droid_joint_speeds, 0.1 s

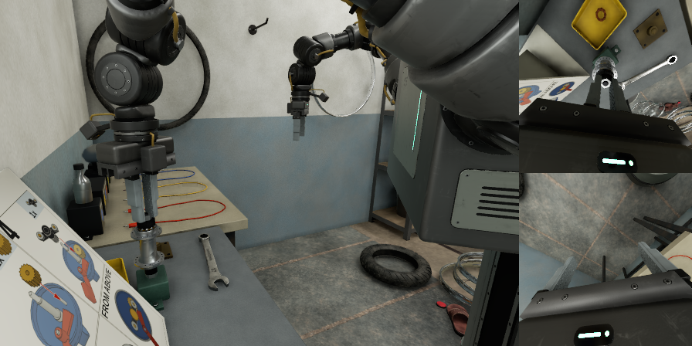R joints -19 125 14 117 -67 26 133, 396 -495 1008, 0 0 -100, 0 100 0, 110. L joints 122 18 -127 99 -59 26 -23, 542 175 958, 0 0 -100, -20 -98 0, 16. Torso joints 666. Camera 231 547 1146, 28 -92 -26, -96 -29 1

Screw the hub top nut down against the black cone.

[0.00, 0.00, 0.00, 0.00, 0.00, -0.01, 0.00, 0.00, 0.07, -0.04, -0.15, 0.02, 0.17, 0.05, -2.20, 1.00, 0.003]
